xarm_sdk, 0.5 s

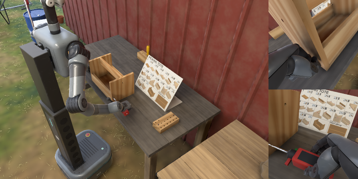R 274 -317 856, 14 41 -90, 98 -18 7, 35, tips 18 18 124, 26 70 124, 6 71 124, -15 71 120. L 385 248 827, -15 -19 -97, -82 58 1, 0, tips 38 -65 101, 25 -45 63, 6 -41 65, -13 -38 59. Base. Camera -482 -1199 2048, 53 53 -66, 70 -72 -1
right.set_servo_cartesian([273.8, -316.8, 855.8, 175.5, -25.0, 81.5])
right.set_gripper_position(313)
right.move_thumb(17.7, 18.3, 123.9)
right.move_index(25.6, 69.7, 124.2)
right.move_middle(5.6, 70.6, 123.7)
right.move_ring(-14.8, 71.3, 119.9)
left.set_servo_cartesian([385.4, 248.5, 826.6, 179.4, -14.1, -125.2])
left.set_gripper_position(0)
left.move_thumb(37.8, -64.6, 101.3)
left.move_index(25.0, -44.7, 63.3)
left.move_middle(5.6, -40.6, 64.6)
left.move_ring(-13.0, -37.8, 59.3)
base.move(0.0, 0.0, 0.0)

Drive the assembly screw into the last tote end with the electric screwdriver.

right.set_servo_cartesian([273.8, -320.1, 851.0, 170.4, -26.2, 84.0])
right.set_gripper_position(177)
right.move_thumb(29.7, 73.8, 92.8)
right.move_index(23.6, 41.1, 113.4)
right.move_middle(5.6, 57.7, 120.7)
right.move_ring(-16.8, 66.3, 119.4)
left.set_servo_cartesian([385.4, 246.7, 827.3, 179.6, -14.1, -125.4])
left.set_gripper_position(5)
left.move_thumb(37.9, -67.5, 99.2)
left.move_index(24.9, -44.1, 62.8)
left.move_middle(5.6, -40.8, 64.2)
left.move_ring(-12.8, -37.9, 59.3)
